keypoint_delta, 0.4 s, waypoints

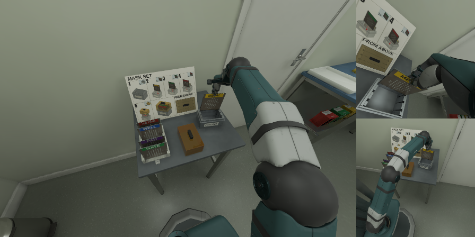R 199 405 520, 0 100 5, 6 -5 100, 0, tips 15 40 125, 24 51 126, 6 54 125. Base. Head 71 50. Camera 626, 0 77 64, 100 0 0

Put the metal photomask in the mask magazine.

R502507500500501495501500504t504516494i499497499m499495498 B500500500 E500500
